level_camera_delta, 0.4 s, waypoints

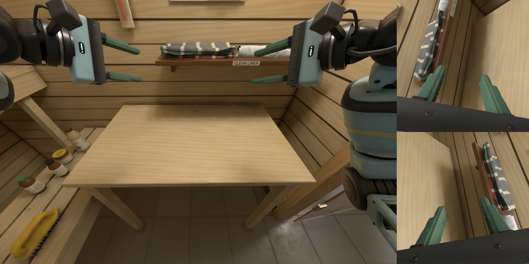R 154 102 358, -63 40 66, 1 -85 52, 56. L -160 97 360, 63 41 66, 0 85 -52, 56. Base. Head 0 42. Camera 1261, 0 67 74, 100 0 0

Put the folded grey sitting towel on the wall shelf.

R505569501500500500531 L491568500500500500531 B500500500 E499500
